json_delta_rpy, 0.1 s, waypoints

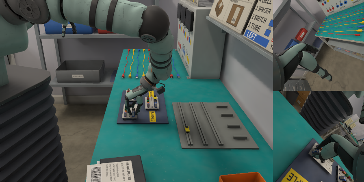R 269 -401 34, -3 2 -100, -39 92 3, 3, tips 12 28 105, 13 50 106, 5 37 61. L 554 82 256, 0 0 -100, -100 0 0, 81, tips 13 10 103, 18 -89 104, 3 -89 105. Base. Camera -488 -741 511, 83 36 -42, 39 -92 -2

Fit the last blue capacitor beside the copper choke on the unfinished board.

{"right": {"position": {"x": 0.1, "y": 0.0, "z": 0.0}, "rotation": {"roll": -0.1, "pitch": -0.1, "yaw": -0.1}, "grip": 0.05, "thumb": {"thumb_x": 0.0, "thumb_y": -1.2, "thumb_z": -0.1}, "index": {"index_x": 0.0, "index_y": 1.1, "index_z": 0.0}, "middle": {"middle_x": 0.0, "middle_y": -0.1, "middle_z": -0.2}}, "left": {"position": {"x": 0.1, "y": 0.5, "z": 0.0}, "rotation": {"roll": -0.1, "pitch": -0.1, "yaw": 0.0}}}
